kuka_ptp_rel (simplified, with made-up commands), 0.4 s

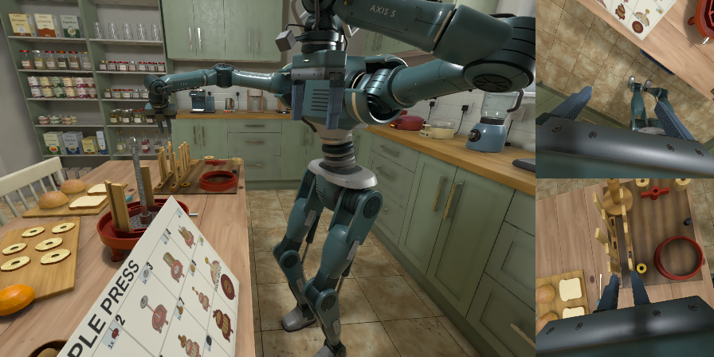R joints 100 43 -110 63 -100 98 -54, 548 -445 281, -13 -44 -89, -95 30 -1, 22. L joints 125 73 -96 122 114 -108 52, 328 307 420, 0 0 -100, 0 -100 0, 110. Torso joints 463. Base. Camera 646 745 490, -42 -84 -35, -90 44 2

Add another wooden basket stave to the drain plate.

R: PTP_REL {A1 -7.42, A2 3.03, A3 -1.01, A4 -1.29, A5 -0.88, A6 -6.40, A7 4.40}
L: PTP_REL {A1 0.00, A2 0.06, A3 0.00, A4 0.02, A5 -0.01, A6 0.00, A7 -0.04}
